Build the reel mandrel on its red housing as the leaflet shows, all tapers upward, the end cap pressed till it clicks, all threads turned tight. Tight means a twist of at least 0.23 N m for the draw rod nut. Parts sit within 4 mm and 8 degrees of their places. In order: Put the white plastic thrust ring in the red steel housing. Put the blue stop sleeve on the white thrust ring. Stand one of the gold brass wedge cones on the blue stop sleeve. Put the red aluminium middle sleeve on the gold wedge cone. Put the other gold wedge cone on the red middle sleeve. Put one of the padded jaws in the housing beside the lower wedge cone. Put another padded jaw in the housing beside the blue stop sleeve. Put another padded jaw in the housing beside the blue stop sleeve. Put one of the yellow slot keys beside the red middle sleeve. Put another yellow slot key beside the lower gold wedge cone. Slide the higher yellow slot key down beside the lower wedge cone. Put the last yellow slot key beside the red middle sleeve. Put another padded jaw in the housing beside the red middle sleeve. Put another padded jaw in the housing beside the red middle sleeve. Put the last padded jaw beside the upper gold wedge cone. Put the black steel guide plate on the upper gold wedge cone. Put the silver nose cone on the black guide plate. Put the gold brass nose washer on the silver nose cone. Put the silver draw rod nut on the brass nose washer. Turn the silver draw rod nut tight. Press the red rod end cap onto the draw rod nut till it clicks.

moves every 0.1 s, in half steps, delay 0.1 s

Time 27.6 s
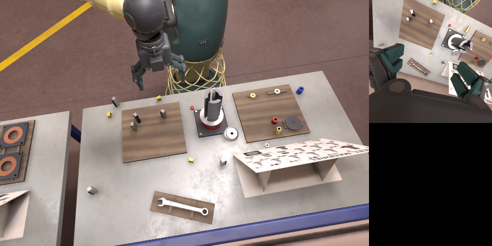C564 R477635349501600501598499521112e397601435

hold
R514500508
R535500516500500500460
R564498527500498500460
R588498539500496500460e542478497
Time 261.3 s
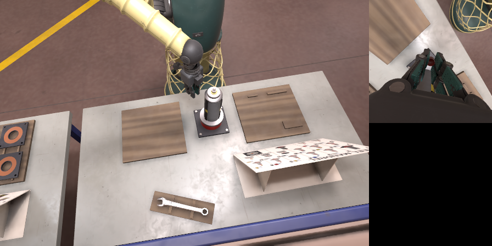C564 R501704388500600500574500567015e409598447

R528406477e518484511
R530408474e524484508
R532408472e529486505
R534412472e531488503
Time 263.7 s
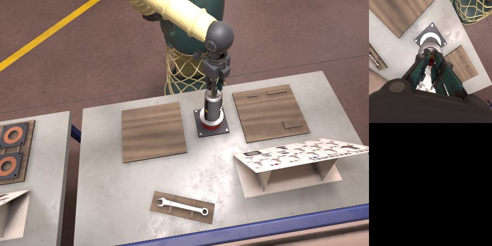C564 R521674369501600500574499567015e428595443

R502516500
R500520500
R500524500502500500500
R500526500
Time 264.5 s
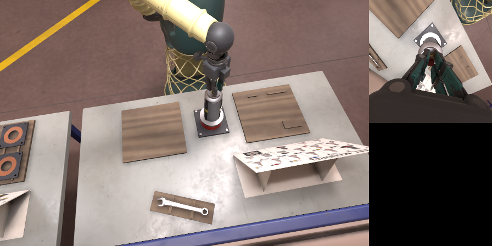C564 R521674369501600500575499567015e428594443

hold
hold
R500500500
R500498500
R500496500
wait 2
R500498500502500500530
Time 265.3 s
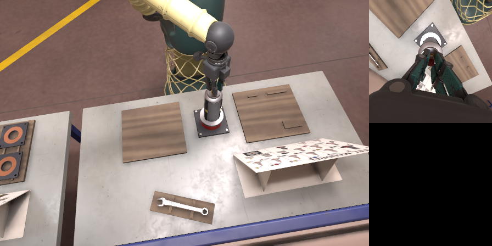C564 R521674369501600500575499567015e429594443

hold
R500484502
R500466502500500500540
R500444502500500500534
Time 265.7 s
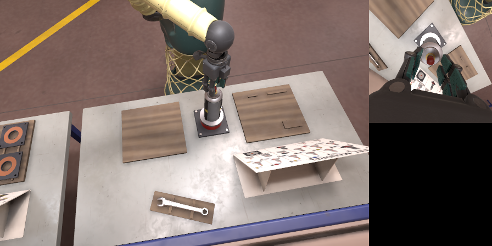C564 R521672369501600501575499567049e429594443

R501430506e499488516
R500424520e494484523
R498428535e491478532
R497440543e488478537
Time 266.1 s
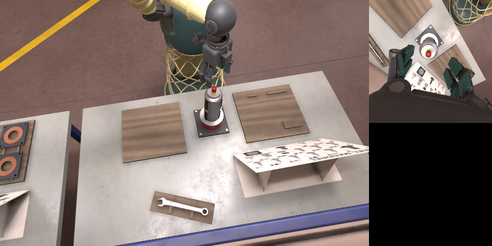C564 R521657372501600501575499567080e428591447

R496456545e485482533
R496470535e488488526
R498480525e493492517
R500490514
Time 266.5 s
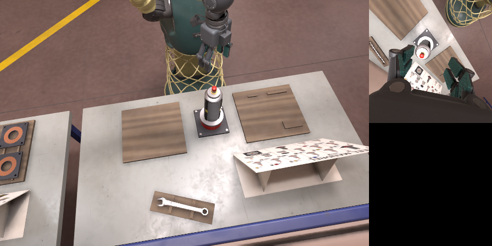C564 R520648381501600501575499567080e425587455

hold
hold
hold
hold
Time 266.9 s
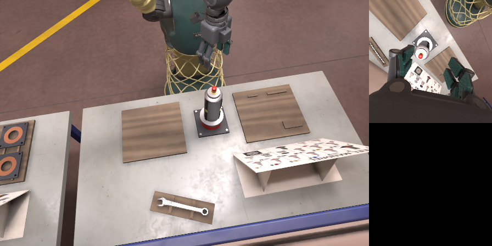C564 R520647382501600501574499567080e425586456

hold
hold
hold
hold
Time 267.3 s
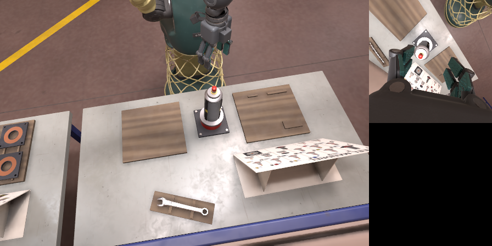C564 R520647382501600501574499567080e425586456

hold
hold
hold
hold
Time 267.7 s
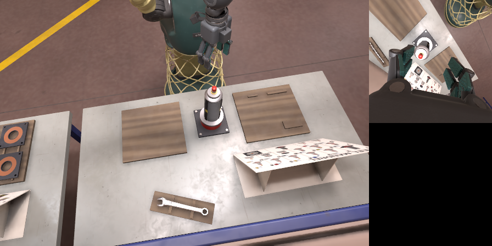C564 R520647382501600501574499567080e425586456

done
